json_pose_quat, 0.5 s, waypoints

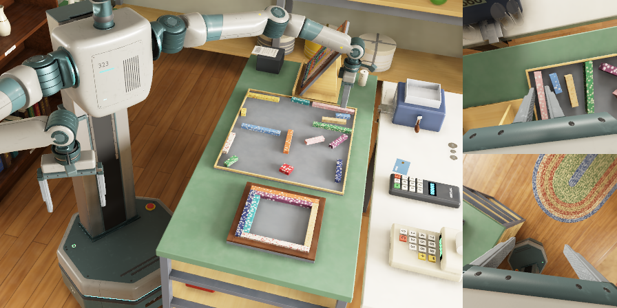R 491 -360 271, -1 0 -100, -47 -88 0, 128. L 411 886 50, 0 0 -100, 55 -83 0, 26. Base. Camera 1532 -737 1341, -57 51 -64, 64 77 4
{"right": {"position": [0.491, -0.360, 0.271], "rotation": [0.002, 0.971, -0.240, -0.003], "gripper": 0.128}, "left": {"position": [0.411, 0.886, 0.050], "rotation": [0.001, 0.957, 0.289, 0.002], "gripper": 0.026}, "base": [0.000, 0.000, 0.000]}

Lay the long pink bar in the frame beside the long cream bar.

{"right": {"rotation": [0.001, 0.971, -0.240, -0.003]}, "left": {"position": [0.412, 0.884, 0.025], "rotation": [0.001, 0.958, 0.287, 0.001]}}
